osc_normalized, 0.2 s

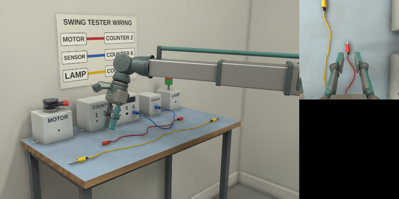R 817 477 73, 0 34 -94, 100 0 0, 26. Base. Camera -83 1112 426, 71 -66 -23, -68 -73 0

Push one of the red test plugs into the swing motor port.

[-0.009, 0.021, -0.047, 0.003, 0.002, 0.017, 0.46, 0.000, 0.000, 0.000]
